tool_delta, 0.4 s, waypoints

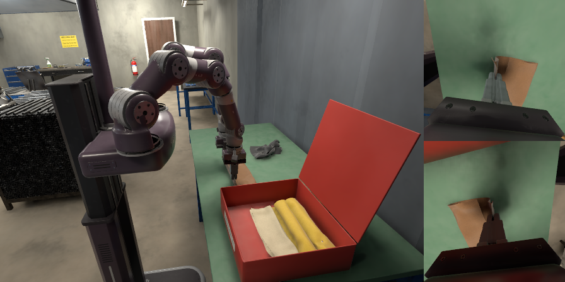R 73 573 918, -3 100 -1, -99 -3 -12, 3. L 45 573 1085, -2 100 -1, 99 2 12, 3. Base. Camera 631, -2 40 92, 100 4 0

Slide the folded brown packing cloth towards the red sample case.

R499467496495500500498 L500534497506500500498 B500500500
